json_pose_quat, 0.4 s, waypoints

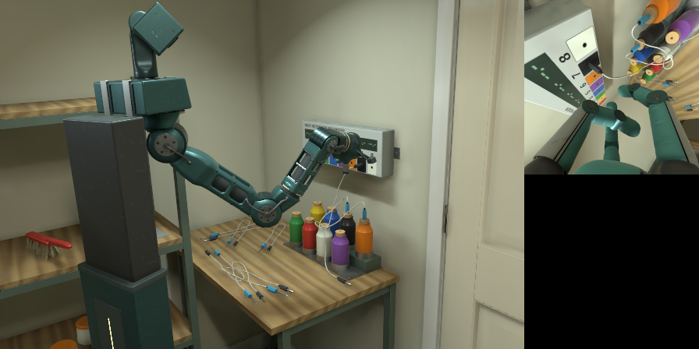R 595 -289 414, 73 35 -59, -63 67 -38, 30, tips 0 29 106, 18 10 152, -17 10 152. Base. Camera -727 -948 755, 77 59 -25, 60 -80 -5
{"arm": {"position": [0.595, -0.289, 0.414], "rotation": [0.453, -0.403, 0.795, -0.011], "gripper": 0.030, "thumb": [0.000, 0.029, 0.106], "index": [0.018, 0.010, 0.152], "middle": [-0.017, 0.010, 0.152]}, "base": [0.000, 0.000, 0.000]}

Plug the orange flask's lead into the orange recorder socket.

{"arm": {"position": [0.596, -0.323, 0.342], "rotation": [0.361, -0.276, 0.889, 0.059], "gripper": 0.029, "thumb": [0.000, 0.029, 0.107]}}
